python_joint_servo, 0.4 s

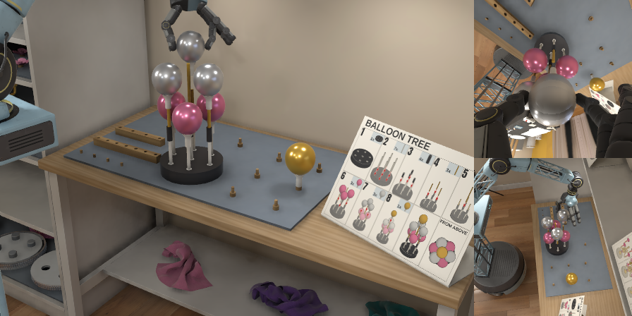R joints -17 42 -11 78 -10 80 51, 758 48 401, -27 -33 -91, 77 -64 0, 83, tips 0 -56 176, 30 119 162, 0 50 178, -30 121 160. Torso joints 611. Camera -535 -1323 910, 67 61 -43, 68 -74 0
arm.servo_j([-0.289, 0.726, -0.184, 1.359, -0.172, 1.396, 0.888])
arm.gripper.move(0.083)
arm.move_thumb(0.000, -0.056, 0.176)
arm.move_index(0.030, 0.119, 0.162)
arm.move_middle(0.000, 0.050, 0.178)
arm.move_ring(-0.030, 0.121, 0.160)
torso.move(0.611)

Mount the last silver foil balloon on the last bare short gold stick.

arm.servo_j([-0.288, 0.744, -0.184, 1.374, -0.170, 1.362, 0.892])
arm.gripper.move(0.080)
arm.move_thumb(0.000, -0.055, 0.176)
arm.move_middle(0.000, 0.048, 0.178)
arm.move_ring(-0.030, 0.121, 0.161)
